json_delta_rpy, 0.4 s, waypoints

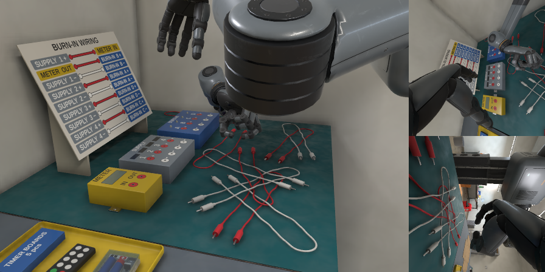R 409 -52 113, 0 83 -56, -97 14 21, 7, tips 17 30 107, 25 63 108, 6 44 75, -13 40 67. L 490 75 333, 12 18 -98, -62 78 7, 96, tips 17 13 122, 29 -106 123, 6 -107 125, -18 -107 121. Base. Camera 252 762 424, 26 -90 -35, -96 -28 0

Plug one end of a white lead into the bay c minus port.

{"right": {"position": {"x": -44.7, "y": 6.9, "z": -8.7}, "rotation": {"roll": -3.8, "pitch": 0.6, "yaw": 25.0}, "thumb": {"thumb_x": 0.1, "thumb_y": -0.1, "thumb_z": 0.0}, "index": {"index_x": -0.1, "index_y": 0.1, "index_z": 0.1}, "middle": {"middle_x": 0.0, "middle_y": 0.0, "middle_z": 0.1}, "ring": {"ring_x": 0.0, "ring_y": 0.0, "ring_z": -0.4}}, "left": {"position": {"x": -0.1, "y": 0.0, "z": 0.0}}}
